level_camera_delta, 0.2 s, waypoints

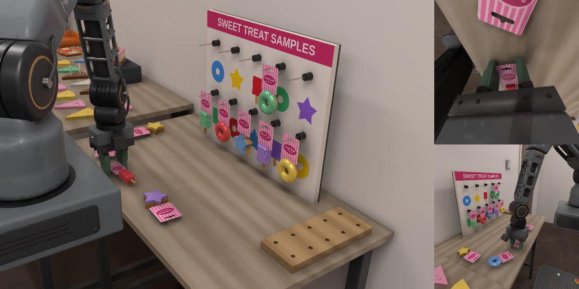R -244 554 1030, 0 100 -1, 80 1 61, 33. Camera 571, 1 43 90, 100 -3 0

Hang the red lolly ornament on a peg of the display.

R510463500509512499496
